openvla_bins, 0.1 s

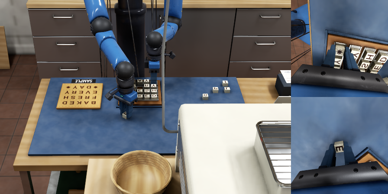R -85 71 1900, 0 81 59, -77 -37 51, 25. L 39 -81 2086, -1 81 58, 2 59 -81, 25. Base. Camera 1203, 1 -81 -58

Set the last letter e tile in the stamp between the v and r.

128 128 128 128 128 128 0 128 128 128 128 128 128 102 128 128 128
